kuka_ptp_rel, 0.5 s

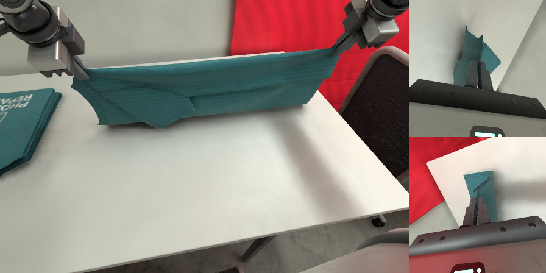R joints -28 117 14 88 -71 52 -77, 502 -493 1026, 43 -5 -90, -90 10 -43, 4. L joints 99 34 -93 90 78 -76 -38, 571 137 1027, 43 -5 -90, 90 -10 43, 4. Torso joints 407. Base. Head -16 50. Camera 114 -21 1276, 62 -18 -77, -28 -96 0

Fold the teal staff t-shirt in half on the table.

R: PTP_REL {A1 17.55, A2 -11.11, A3 -13.35, A4 12.34, A5 -14.96, A6 1.53, A7 7.30}
R: GRIP(2.6)
L: PTP_REL {A1 -0.87, A2 6.04, A3 -3.56, A4 13.66, A5 -5.28, A6 2.94, A7 9.28}
L: GRIP(3.6)
SET_torso({t1 -2.0})
